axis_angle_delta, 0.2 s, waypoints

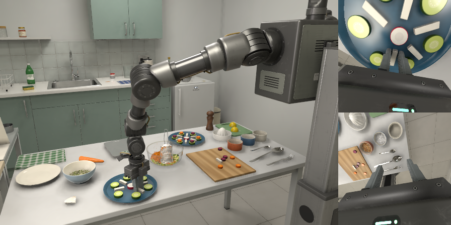R 500 -259 372, 0 0 -100, -3 -100 0, 60. L 313 612 19, 0 0 -100, 49 -87 0, 19. Base. Camera -655 866 665, 88 -37 -29, -39 -92 -1

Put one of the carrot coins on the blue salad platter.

right position: 0.0 0.0 0.0
left position: 0.0 -0.3 0.8; rotation: 0.86 -0.46 0.20 0.1
base: 0.0 0.0 0.0
